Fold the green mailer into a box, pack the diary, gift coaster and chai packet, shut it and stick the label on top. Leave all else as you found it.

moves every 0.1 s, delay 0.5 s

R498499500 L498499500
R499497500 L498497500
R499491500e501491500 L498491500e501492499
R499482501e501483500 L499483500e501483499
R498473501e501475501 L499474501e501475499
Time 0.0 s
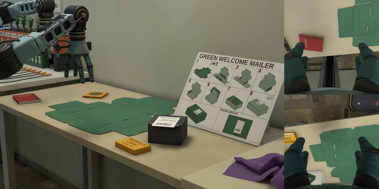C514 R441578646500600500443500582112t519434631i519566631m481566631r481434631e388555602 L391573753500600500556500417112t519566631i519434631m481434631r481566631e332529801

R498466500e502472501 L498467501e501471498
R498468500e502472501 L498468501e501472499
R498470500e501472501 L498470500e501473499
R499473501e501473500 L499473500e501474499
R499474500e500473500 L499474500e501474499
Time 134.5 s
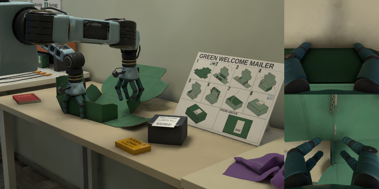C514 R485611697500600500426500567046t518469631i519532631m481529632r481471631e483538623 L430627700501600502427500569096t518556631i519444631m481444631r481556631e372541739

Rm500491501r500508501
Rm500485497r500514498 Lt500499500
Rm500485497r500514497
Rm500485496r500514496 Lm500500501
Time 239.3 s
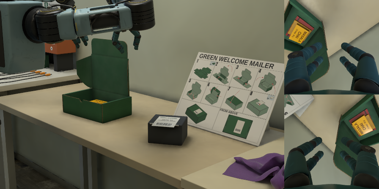C514 R485555693521593530404525490040t519472631i519528631m481528632r481472631e496519605 L432556742528593524501475597040t518528631i519472631m481472631r481528631e342507743

R481502532497482490500 L533502485509518504500
L517501491
L504499496502503499500
hold
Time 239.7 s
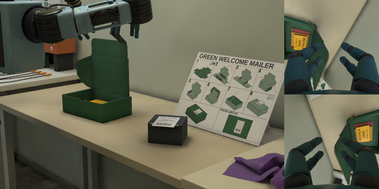C514 R484548700528590532421541454040t519472631i519528631m481528632r481472631e494514613 L439548741529591530539460583040t518528631i519472631m481472631r481528631e349503741

hold
R497505496t500506500i500494500m500493500r500506500 L496505496t500494500i500507500m500506500r500494500
R494511493t500512500i500488500m500487500r500512500 L494511493t500487500i500513500m500512500r500488500
R493516492t500512500i500488500m500487500r500512500 L493516492i500513500m500512500r500488500
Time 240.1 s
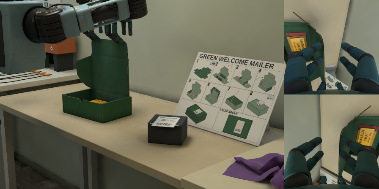C514 R478548713531589534440546435040t519472631i519528631m481528632r481472631e490512624 L452549737530589534560454566040t518528631i519472631m481472631r481528631e361501738

R494518494t500502500i500496499m500495499r500504499 L495518494500501500500t500497499i500504499m500503499r500497499
R496520496t500507498i500488496m500488496r500512496 L497520497t500493497i500512496m500511496r500489496
R498520498t500503499i500496499m500495498r500504499 L498520499t500497499i500505499m500504499r500496499
R499514499t500510497i500487496m500487495r500512496 L499514500t500491497i500513495m500512496r500487496
